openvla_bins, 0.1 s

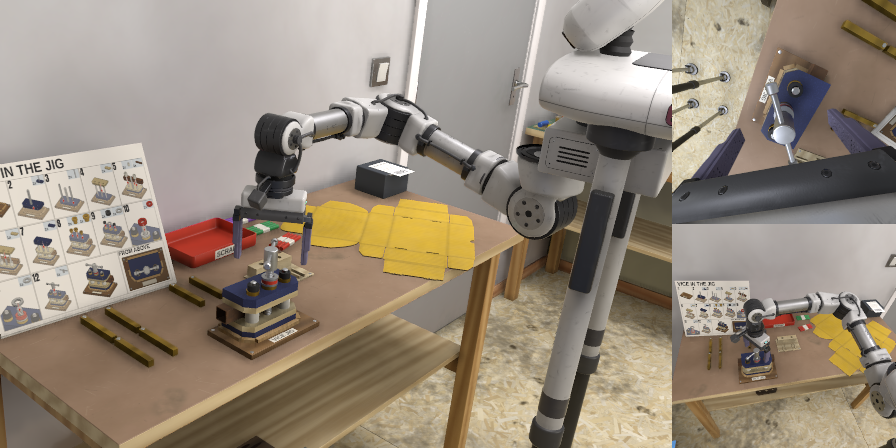R -118 54 1365, -9 93 37, -99 -10 2, 110. Base. Camera 1547, 9 -93 -37

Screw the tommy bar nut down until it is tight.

129 128 129 128 128 128 255 128 128 128
